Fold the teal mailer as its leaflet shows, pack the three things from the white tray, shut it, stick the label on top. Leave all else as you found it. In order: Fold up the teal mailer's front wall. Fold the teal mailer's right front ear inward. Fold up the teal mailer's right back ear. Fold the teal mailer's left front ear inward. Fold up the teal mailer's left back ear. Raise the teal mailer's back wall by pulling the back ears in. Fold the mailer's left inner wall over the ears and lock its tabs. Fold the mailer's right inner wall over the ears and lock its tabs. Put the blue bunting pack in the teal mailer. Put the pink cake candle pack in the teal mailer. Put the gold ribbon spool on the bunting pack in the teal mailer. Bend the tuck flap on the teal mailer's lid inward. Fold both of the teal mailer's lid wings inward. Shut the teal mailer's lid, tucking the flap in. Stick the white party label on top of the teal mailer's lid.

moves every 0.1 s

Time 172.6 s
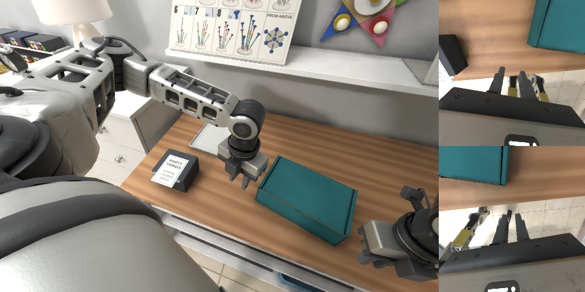C546 R577610273502600501596498473010e612519224 L513609321500600500576500436030e446537342 E540546

R513498478500519501500e510505471
R513498479500519501490e510507469
R513499479500519501500
R512499480500518501500
R510499484499514501500
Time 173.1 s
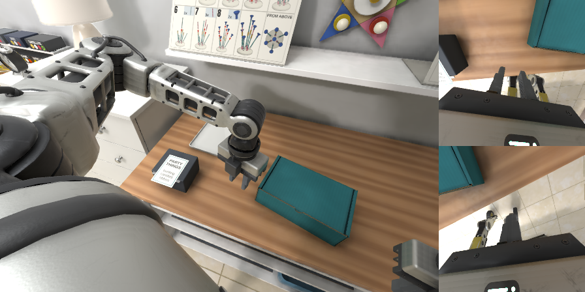C546 R584609262500600501581500442000e617521208 L513609321500600500576500436030e446537342 E540546

R507499490499509500500e502506486
R503499495500505500500e502506489
R501500497500503500500e501506494
Re501503497
L500500500
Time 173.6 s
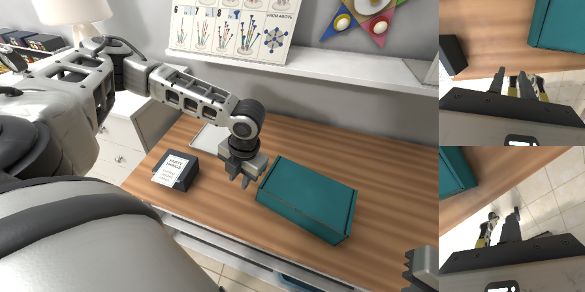C546 R585609260500600500576500435000e618523203 L513609321500600500576500436030e446537342 E540546

R501500500
hold
B500500501
B497500509
B492500525
B486500543
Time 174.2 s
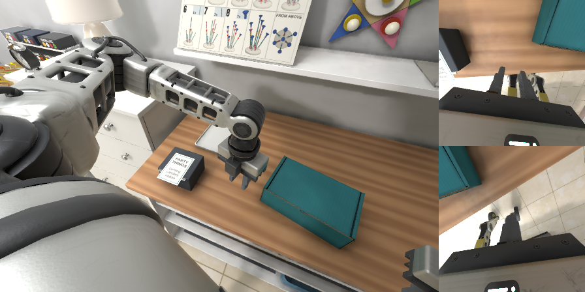C546 R585609260500600500577500436000e617523201 L512609321500600500576500436030e448537343 E540546

R498499501 B482499556
L498500500 B479499563
B479499564
B481499559
B484499548
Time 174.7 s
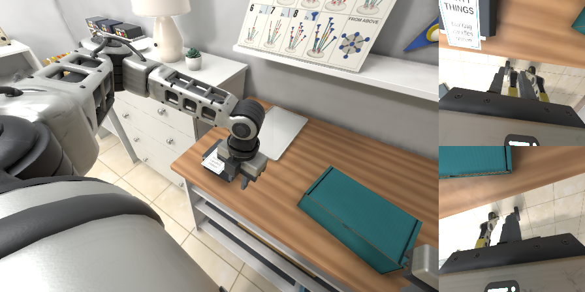C546 R585609260500600500577500436000e618523202 L512609321500600500576500436030e448537344 E540546

B489499533
B495500516
R501501499 L502500500
hold
hold
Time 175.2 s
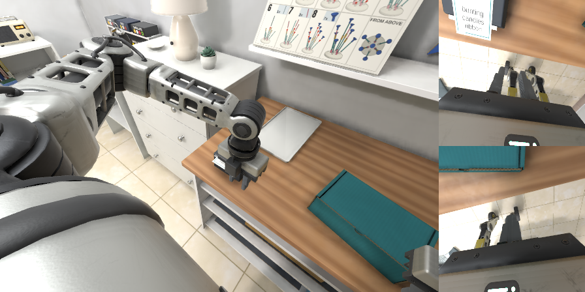C546 R585609260500600500577500436000e617523203 L512609321500600500576500436030e445537342 E540546

hold
hold
hold
E495501
E474506
E442513
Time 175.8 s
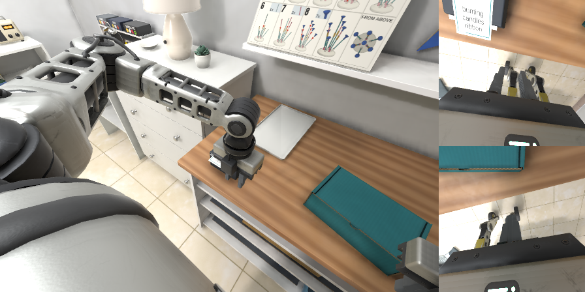C546 R584609264500600500580500440000e619523210 L508609322500600500580500440030e440537339 E537547

E410520
E392524
E392524
E412519
E446512
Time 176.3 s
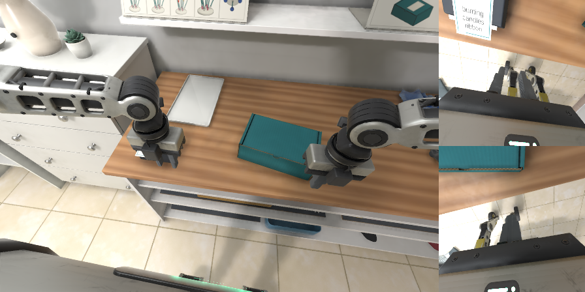C553 R556607303500600500599500487000e614521273 L462607315500600500599500487030e394535297 E507553

hold
hold
hold
hold
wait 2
L499500500502502502500
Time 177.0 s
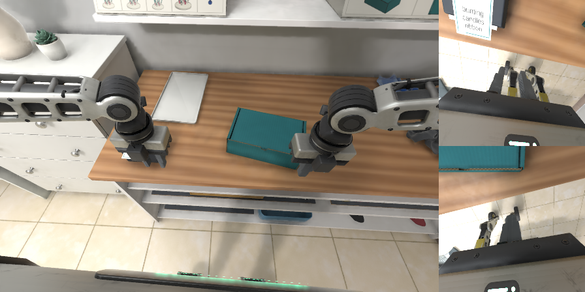C554 R552607307500600500600500493000e612521280 L457606313500600500600500493030e391535291 E504554

L498500501505505504500
L497499501507508506500
L495499501509511508500
L494500501511512510500
L493500501511512510500
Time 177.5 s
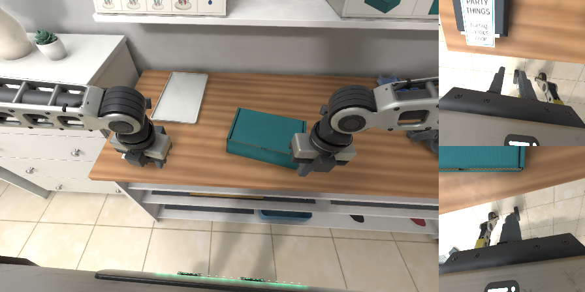C554 R552607307500600500600500493000e612521280 L455606314489598516596515478030e393534293 E504554

L492499502511512510500
L492499502511512510500
L492499502511512509500
L492499502511512509500
L492499502511512510500
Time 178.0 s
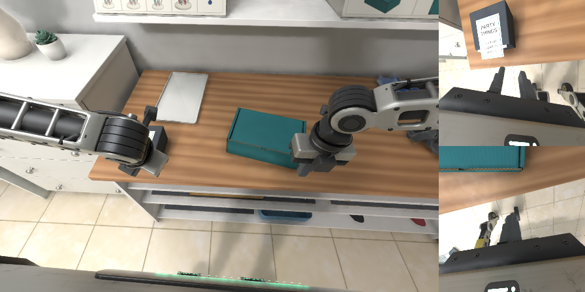C554 R552607307500600500600500493000e612521280 L451606315478589539585537463030e394535295 E504554

L493499502511512510500
L494499502511512510500e506501505
L494499502511512510500
L494498502511512510500
L493498502510512509500
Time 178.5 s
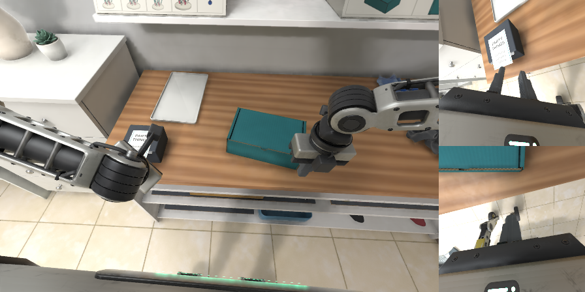C554 R552607307500600500600500493000e612521280 L447605316474574562566560455030e397537297 E504554

L494498501510512509500e497509496
L494498501511512510500e493517491
L494498501511512510500e489519486
L494498502511512509500e489516484
L494499502511512509500e487514482
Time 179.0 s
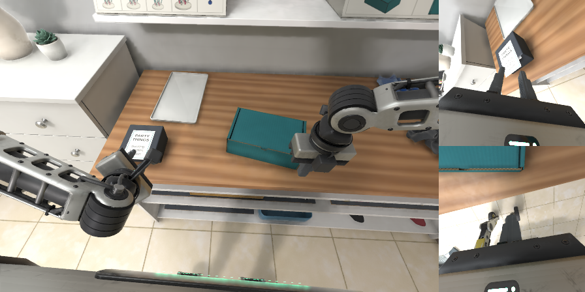C554 R552607307500600500600500493000e612521280 L444604317479556580543579457030e393544291 E504554

L493499502511512510500e485512480
L491500502512512510500e483509477
L490501503512512509500e482506474
L488503503511513509500e481502471
L488503503511513510500e482500472
